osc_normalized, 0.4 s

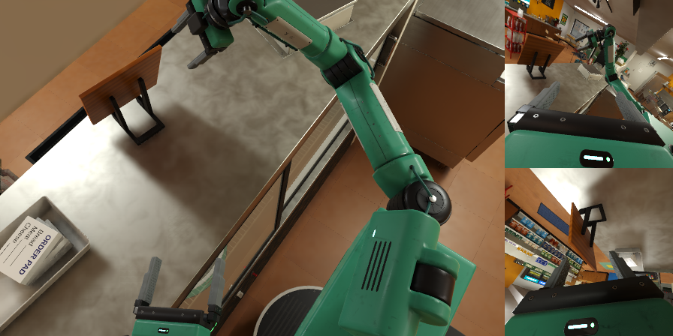R 687 -214 1650, 56 33 -76, -81 43 -41, 78. L 365 160 1657, 48 -87 -10, -82 -48 32, 110. Camera 190 208 2311, 26 -36 -90, -81 -59 0

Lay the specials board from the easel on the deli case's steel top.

[0.343, 0.346, 0.026, -0.417, 0.129, 0.001, -0.29, 0.000, 0.004, 0.000, 0.000, 0.000, 0.000, -1.00]
